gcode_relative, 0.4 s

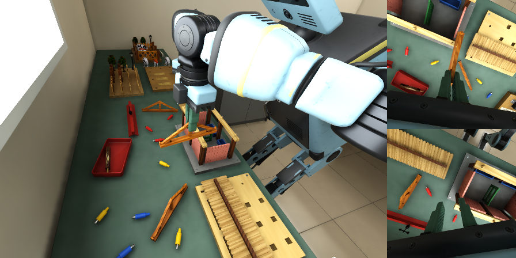R 461 -127 955, -1 0 -100, -58 81 1, 30. L 531 123 1000, 1 0 -100, -15 99 0, 5. Base. Camera 664 473 1281, -29 -73 -62, -94 32 7

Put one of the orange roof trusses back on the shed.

T1 G91 G1 X44.7 Y-75.0 Z-35.2 A0.1 B0.0 C-27.0 S30.1
T2 G91 G1 X-89.5 Y-14.7 Z-6.2 A0.1 B0.0 C-7.1 S0.3
